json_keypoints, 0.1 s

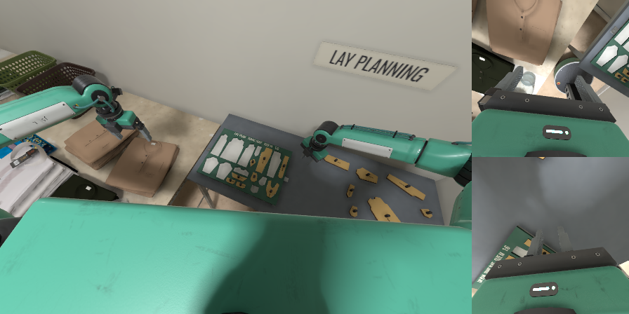R 542 -316 65, 0 0 -100, -84 -54 0, 31. L 485 438 250, 0 0 -100, 0 -100 0, 110. Base. Camera 123 6 745, 51 4 -86, 7 -100 0
{"right": {"points": [541.8, -315.5, 184.6, 563.4, -302.1, 64.7, 520.6, -329.2, 64.6]}, "left": {"points": [485.5, 438.1, 369.7, 485.5, 373.0, 249.7, 485.4, 503.0, 249.6]}, "base": [0.0, 0.0, 0.000]}

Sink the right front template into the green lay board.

{"right": {"points": [552.5, -369.6, 185.3, 570.3, -348.7, 65.3, 535.1, -390.5, 65.2]}, "left": {"points": [485.6, 437.9, 369.6, 485.5, 372.8, 249.7, 485.4, 502.8, 249.6]}, "base": [0.0, 0.1, 0.000]}
